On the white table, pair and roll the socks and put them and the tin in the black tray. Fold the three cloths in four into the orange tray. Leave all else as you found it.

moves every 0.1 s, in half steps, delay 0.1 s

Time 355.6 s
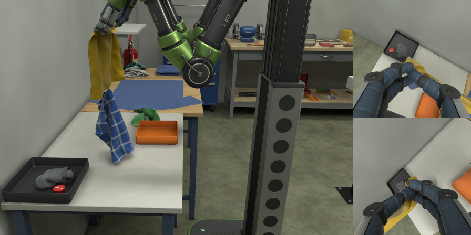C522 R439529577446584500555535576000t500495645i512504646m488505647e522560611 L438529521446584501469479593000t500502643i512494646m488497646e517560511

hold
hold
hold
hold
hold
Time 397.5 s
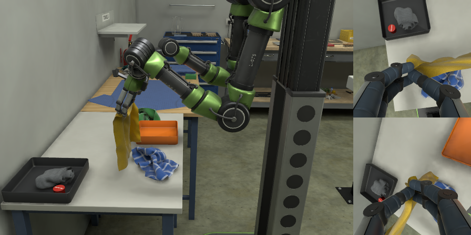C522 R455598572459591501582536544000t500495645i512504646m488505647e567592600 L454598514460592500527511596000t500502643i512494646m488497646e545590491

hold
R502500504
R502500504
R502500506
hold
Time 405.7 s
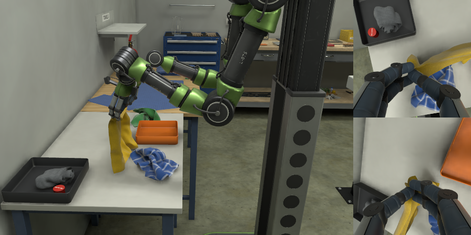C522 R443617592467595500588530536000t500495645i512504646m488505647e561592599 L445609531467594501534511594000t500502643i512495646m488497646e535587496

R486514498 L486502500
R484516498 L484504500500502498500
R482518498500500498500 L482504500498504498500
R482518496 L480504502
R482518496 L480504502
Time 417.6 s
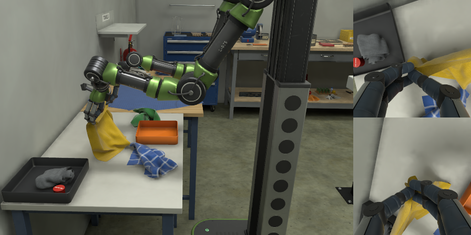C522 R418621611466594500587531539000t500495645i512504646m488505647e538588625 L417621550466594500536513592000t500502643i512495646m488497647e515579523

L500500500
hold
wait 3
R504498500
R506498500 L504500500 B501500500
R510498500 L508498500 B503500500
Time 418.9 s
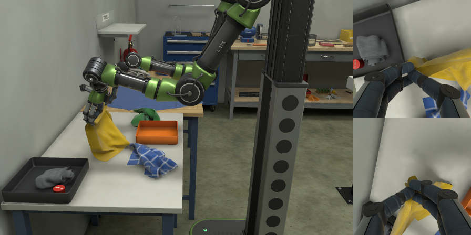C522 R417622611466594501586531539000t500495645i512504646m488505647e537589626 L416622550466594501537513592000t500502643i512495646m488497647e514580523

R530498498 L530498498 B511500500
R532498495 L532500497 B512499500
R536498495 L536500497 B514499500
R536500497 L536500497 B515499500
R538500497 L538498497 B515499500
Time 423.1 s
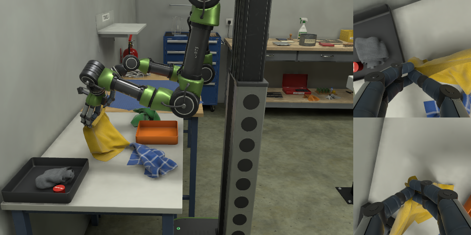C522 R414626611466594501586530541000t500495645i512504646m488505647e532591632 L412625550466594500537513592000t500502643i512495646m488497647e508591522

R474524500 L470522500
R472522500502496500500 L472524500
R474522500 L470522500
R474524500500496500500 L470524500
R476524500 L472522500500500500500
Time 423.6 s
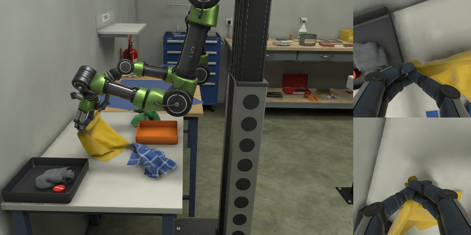C522 R408630611467594501585529543000t500495645i512504646m488505647e527592631 L406630550467594500537512592000t500502643i512495646m488497647e503590522

R476524500500498498500 L472524500
R476524500 L472526500500500498500
R476526500 L472526500
R478528500502498500500 L474526500
R476526500 L474526500
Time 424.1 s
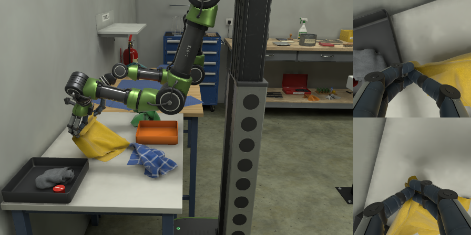C522 R402637611468595501585528544000t500495645i512504646m488505647e521592630 L399637550468595500537512592000t500502643i512494646m488497646e496588523

R478526500500498500500 L474526500500500500500
R476526500 L474526500
R476526500500500498500 L474526500500500498500
R478526500 L474526500
R476526500 L472526500
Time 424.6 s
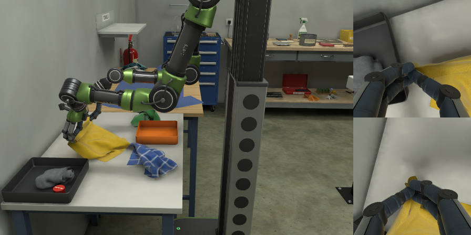C522 R397642611469595500585527545000t500495645i512504646m488505647e516591629 L394642550469595500537512592000t500502643i512494646m488497646e491586524

R478526500 L474526500
R476526500 L474526500
R478524500 L474526500
R478526500 L474524500
R478524500 L474524500
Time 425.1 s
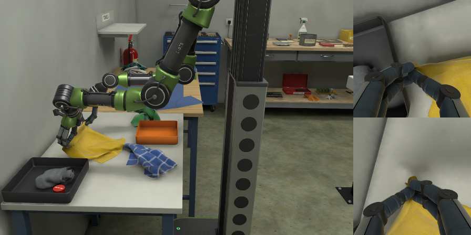C522 R392648611469595501585527545000t500495645i512504646m488505647e510591629 L387648550469595500537512592000t500502643i512494646m488497646e484583524

R480522500 L476522500
R482518500 L480520500
R488512500 L488512500
R494508500 L494508500
hold
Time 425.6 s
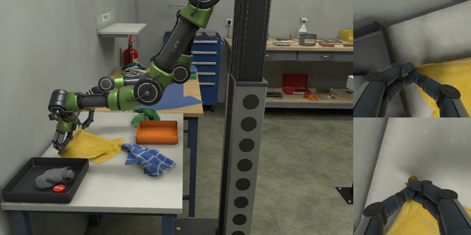C522 R388653611469595501585527545000t500495645i512504646m488505647e505590628 L383653550469595500537512592000t500502643i512494646m488497646e478580525

hold
hold
R502498500500498500500
hold
hold
R504498500 L504496500
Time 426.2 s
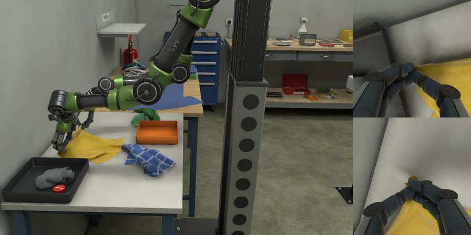C522 R387653611469595500585527546000t500495645i512504646m488505647e504590628 L382653550469595500537512592000t500502643i512494646m488497646e478580525

R506496500 L506494500
R514490500500502498500 L512490500500500498500
R520484500 L518484498500502498500
R528478500500502496500 L524478500498504496500
R532474499500502494500 L528474500498506496500
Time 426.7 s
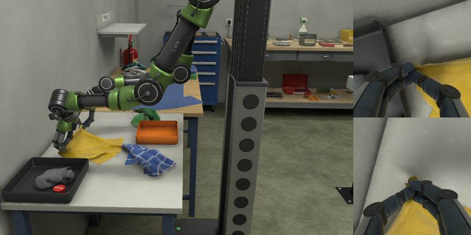C522 R389652611470595501585527545000t500495645i512504646m488505647e506590628 L384652550470595501538511592000t500502643i512494646m488497646e479581525

R536472497498502494500 L532474499498506494500
R536472497498502494500 L532472499498506494500
R538476497498502494500 L532474499498506494500
R538480499500502492500 L534476499498506494500
R540488497500504492500 L534482499498506494500
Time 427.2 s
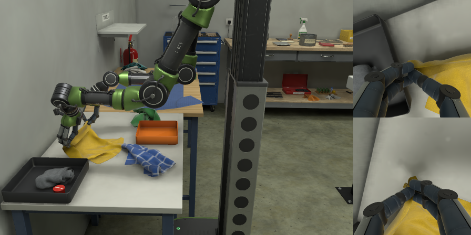C522 R396646610474597500587524544000t500495645i512504646m488505647e512591629 L390646550473596500542511590000t500502643i512495646m488497646e483583524

R542496497500504492500 L536488501498506492500
R544504497500504490500 L538498501498508490500
R544508497500502490500 L540504501498508490500
R544510495500502490500 L540508501498510490500
R544512495498502490500 L540508503498510490500
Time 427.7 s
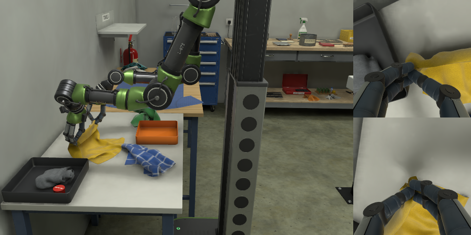C522 R405646610480598500589518542000t500495645i512504646m488505647e517591629 L397644551479598500547510588000t500502643i512494646m488497646e487585524

R544514495498504490500 L540510503498510490500
R540514495500504492500 L540512503500508490500
R538520493500504492500 L538516503500510490500
R538524493500504492500 L536520503500510492500
R536526491500502492500 L534522503498510492500
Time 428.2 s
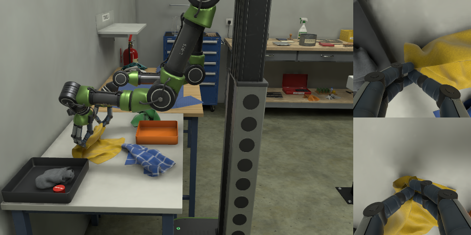C522 R414649609487599500591512540000t500495645i512504646m488505647e522592630 L406647551486599500554507584000t500502643i512494646m488497647e490586524

R536526491500502492500 L532524503498510492500
R536526491500502492500 L532524503498510490500
R536526493500504492500 L532526503500510490500
R536526491500502492500 L530528504500508492500
R536526491500502492500 L528528504500508492500
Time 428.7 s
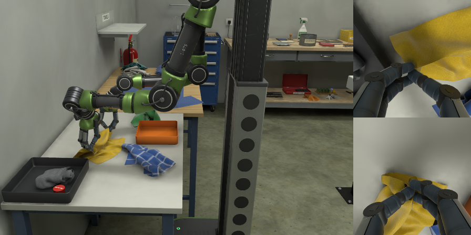C522 R421655607493600500592507538000t500495645i512504646m488505647e526592631 L413652552493600500560504580000t500502643i512494646m488497646e491586525

R534528489 L526530504500506492500
R532528489498502494500 L524530504500506494500
R528526492498500494500 L520528502500504494500
R526522494500500494500 L518524502500504494500
R520516494500500496500 L512518502
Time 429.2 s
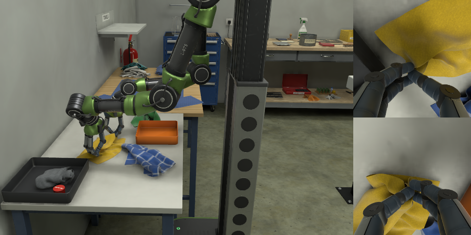C522 R428661605498600500593502537000t500495645i512504646m488505647e529592631 L418659553498600500564501577000t500502643i512494646m488497646e491586525

L508510502500502498500
R506504498500500498500
L504500500
hold
hold
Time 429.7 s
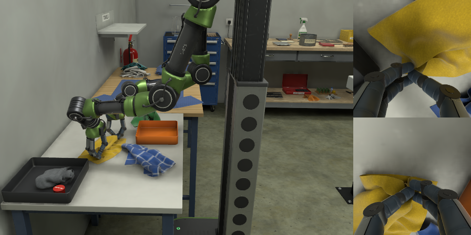C522 R430663605500600500593500537000t500495645i512504646m488505647e529592632 L419662553500600500565500576000t500502643i512494646m488497646e491586525

R502498500
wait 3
L502500500
L502504500
L500508500
L500510500
L500510502
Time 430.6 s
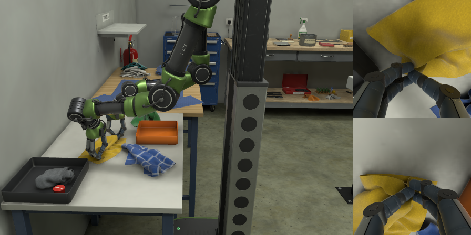C522 R430663605500600500593500537000t500495645i512504646m488505647e529592632 L419663553500600500565500576000t500502643i512494646m488497646e491586525

L502508502
hold
L502502500
hold
hold
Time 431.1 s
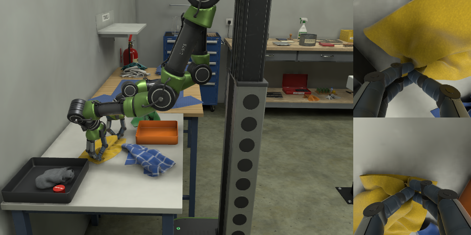C522 R430663605500600500593500537000t500495645i512504646m488505647e529592632 L419664553500600500565500576000t500502643i512494646m488497646e490586526

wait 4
L502500500
L502502500
L502504500
hold
L502502500
L502502500
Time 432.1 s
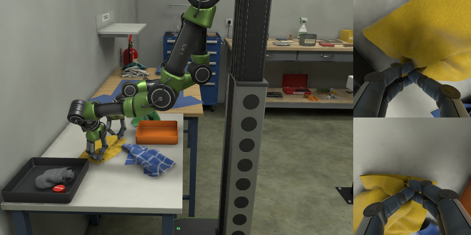C522 R430663605500600500593500537000t500495645i512504646m488505647e529592632 L419665553500600500565500576000t500502643i512494646m488497646e490586526

L502504500
hold
L500502500
L500502500
hold
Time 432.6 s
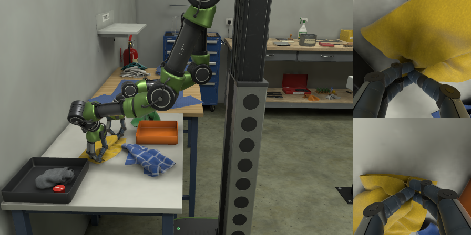C522 R430663605500600500593500537000t500495645i512504646m488505647e529592632 L419666553500600500565500576000t500502643i512494646m488497646e490586526

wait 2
L502500498
L504500498
L506502496
L510502496
L516502494
L522502490
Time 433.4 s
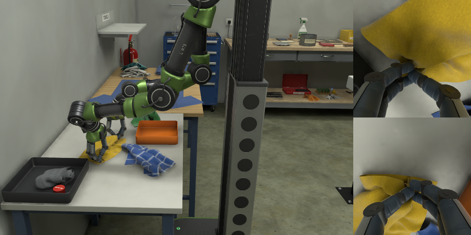C522 R430663605500600500593500537000t500495645i512504646m488505647e529592632 L420666553500600500565500576000t500502643i512494646m488497646e490586525

L524502488
L524502488500498500500
L524502490
L526502490
L526502488
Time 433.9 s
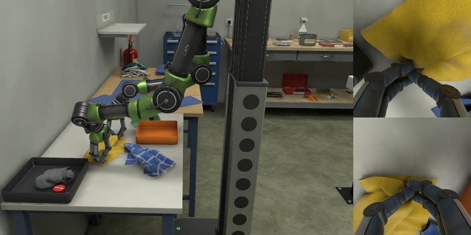C522 R430663605500600500593500537000t500495645i512504646m488505647e529592632 L423666551499600500565500576000t500502643i512494646m488497646e495587524

L526502488
L526502488498498500500
L524504488
L526504488
L524502488
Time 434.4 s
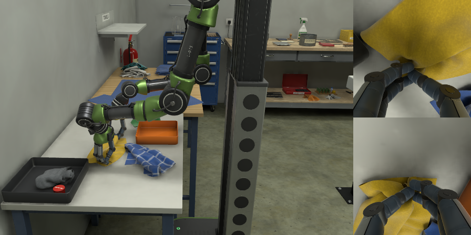C522 R430663605500600500593500537000t500495645i512504646m488505647e529592632 L428666549499600500564501577000t500502643i512494646m488497646e500589523

L526502488500498498500
L526502488
L524502488
L522502490
L518502492
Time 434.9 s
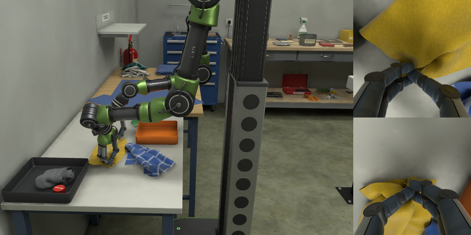C522 R430663605500600500593500537000t500495645i512504646m488505647e529592632 L433666546500600500563500578000t500502643i512494646m488497646e505590522

hold
L508502498
L506502498
hold
hold
hold
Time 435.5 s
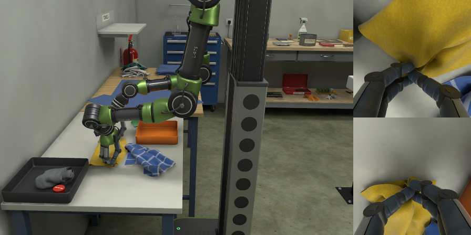C522 R430663605500600500593500537000t500495645i512504646m488505647e529592632 L435666545500600500563500578000t500502643i512494646m488497646e507590522

R502498500
R500494500 L502498500500498500500
R500488500500500502500 L500488500500498502500
R496480502500500504500 L496478500500496504500
R494472502500498506500 L490468500500494506500
R490468502500498508500 L486462500500492506500
R486466502500498510500 L478462500500492506500
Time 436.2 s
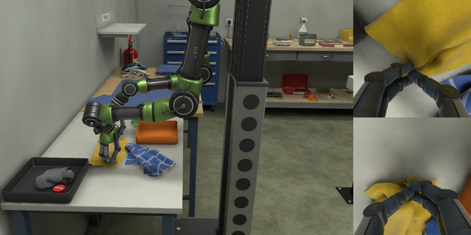C522 R429660605498600500593502537000t500495645i512504646m488505647e530592632 L434663545498600500561501579000t500502643i512494646m488497646e509591522

R480468504500498510500 L474462502500492508500
R478468504500496510500 L470466502502492508500
R476468504500496508500 L468466503502492508500
R476470504500498508500 L468466501502492510500
R476470504500498508500 L468466503500492510500
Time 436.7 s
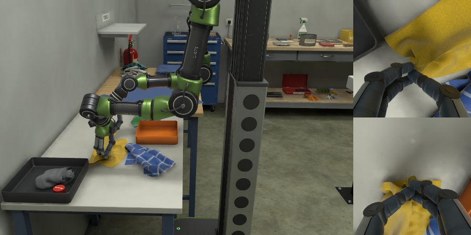C522 R425654606492600500592508539000t500495645i512504646m488505647e530592632 L428656546493600500556504583000t500502643i512494646m488497646e508591521

R476472504500498510500 L468470503500490510500
R474474504502496508500 L466472503500492508500
R472478504502496508500 L464474503502492508500
R468480505500498506500 L460478503502494506500
R466484503500498506500 L458480503502494506500
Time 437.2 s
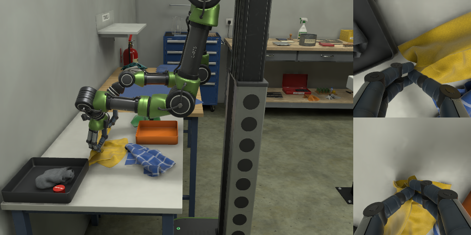C522 R419648607485599500590513541000t500495645i512504646m488505647e527592631 L419649546486599500550507586000t500502643i512494646m488497646e504590522

R466484503500498506500 L458484503500494506500
R466486503500498506500 L458484501500494508500
R466484505500498506500 L460484501500494508500
R470486502500498506500 L464484501502494506500
R476488502502498506500 L468486503
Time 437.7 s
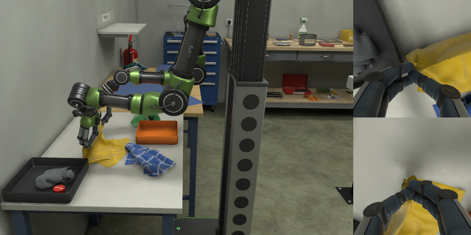C522 R411645607482598500589517543000t500495645i512504646m488505647e523592630 L411646546482598500547509588000t500502643i512494646m488497646e499589522

R484490502 L478490502500496504500
R492494502500498502500
R498496500 L496498500
hold
hold
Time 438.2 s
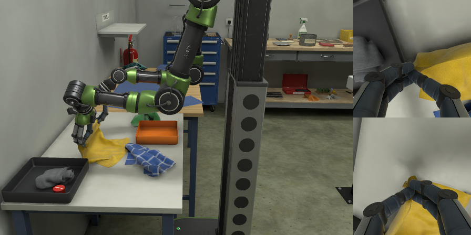C522 R408643608479598500588519544000t500495645i512504646m488505647e520592630 L406644547479598500544509589000t500502643i512494646m488497646e496588522

hold
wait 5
R506500500 L504498500
R514500500 L510498500500502498500
R522500498500500498500 L518500500500502496500
R530500498500502496500 L524500500500502496500
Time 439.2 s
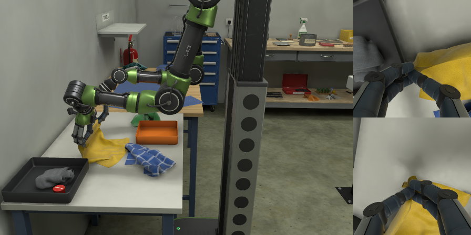C522 R409644607479598500588519544000t500495645i512504646m488505647e521592630 L406644547480598500544509589000t500502643i512494646m488497646e496588522

R534500497500502494500 L528498500500502494500
R536500497 L530498500500502494500
R538500497500500496500 L530498500500504494500
R540502495500502494500 L532500499500504494500
R540500495500502494500 L532500499500504494500
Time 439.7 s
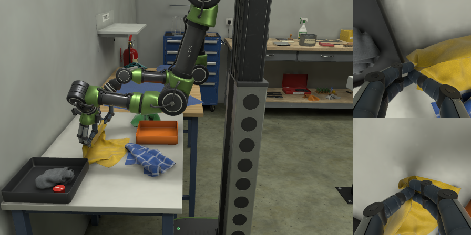C522 R416644607482598500589516543000t500495645i512504646m488505647e526592631 L412644546484599500546507588000t500502643i512494646m488497646e499589522

R540502495500502494500 L530502500500504494500
R538502495500502494500 L530504500500504494500
R538506495 L530508498500504494500
R538508497500502494500 L530510498500504494500
R538510497500502494500 L528512498500504494500
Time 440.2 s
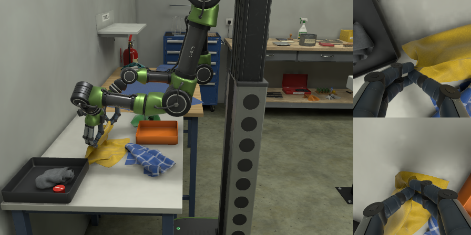C522 R424645606487599500590512542000t500495645i512504646m488505647e531591632 L419645546488599501549505587000t500502643i512494646m488497646e502589522

R538510497500502494500 L528512500498504494500
R538512495500502494500 L528512500498504496500
R536510495500502494500 L530512500500504496500
R538512497500502494500 L530512498500504494500
R536512497500502494500 L528512498500504494500
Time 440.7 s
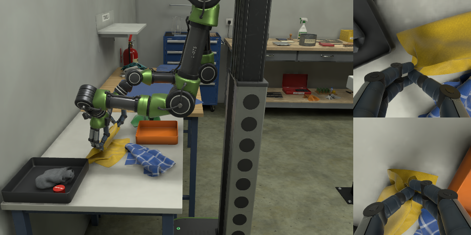C522 R432647605491600501591508541000t500495645i512504646m488505647e536591633 L425648546492600501552504585000t500502643i512494646m488497646e505590522

R536512497500502494500 L526514498500504494500
R534514497500502494500 L524516500500504494500
R530518498500502494500 L522520500500506492500
R526522498500502492500 L518522500500506492500
R520524498500500492500 L514522500500506494500
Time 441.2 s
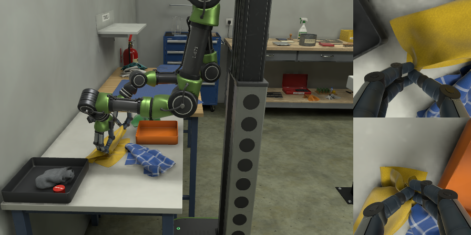C522 R439651605496600501592503539000t500495645i512504646m488505647e540590635 L430652546498600501556501583000t500502643i512494646m488497646e507590522

R516524498500500492500 L510518500500504494500
R510516498 L508512500
R508510498 L506506500
L504502500
hold
